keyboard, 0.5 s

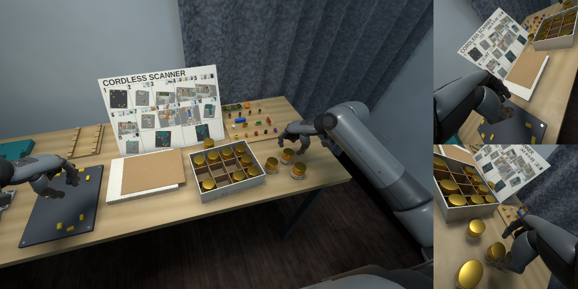R 269 530 468, 1 100 0, -73 1 69, 29, tips 17 15 123, 26 78 125, 6 44 74, -13 40 67. L -390 448 257, 0 100 -2, -29 -2 -96, 20, tips 16 -29 123, 25 -65 125, 6 -65 125, -13 -40 67. Base. Camera 612, 0 74 67, 100 0 0

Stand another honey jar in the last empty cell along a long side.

R> a1 f23 w6 z4 thumb 0 -3 0 index 0 2 0 L> x1
